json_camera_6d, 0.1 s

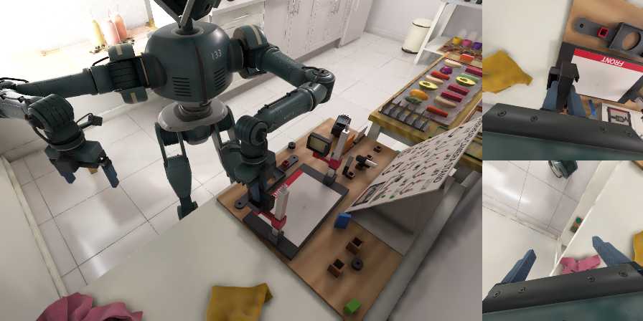R -386 51 688, 0 71 71, 99 8 -8, 110. L 52 93 743, 14 78 61, 68 -52 51, 19. Base. Camera 1544, 0 -70 -71
{"right": {"position": [-0.386, 0.051, 0.688], "rotation": [0.115, -0.703, 0.702, 0.993, 0.083, -0.080], "gripper": 0.110}, "left": {"position": [0.052, 0.093, 0.743], "rotation": [-0.719, -0.343, 0.604, 0.681, -0.521, 0.514], "gripper": 0.019}, "base": [0.000, 0.000, 0.000]}

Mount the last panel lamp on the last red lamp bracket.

{"right": {"position": [-0.385, 0.051, 0.689], "rotation": [0.115, -0.703, 0.702, 0.993, 0.083, -0.080], "gripper": 0.110}, "left": {"position": [0.052, 0.094, 0.744], "rotation": [-0.719, -0.342, 0.605, 0.681, -0.522, 0.514], "gripper": 0.033}, "base": [0.000, 0.000, 0.000]}
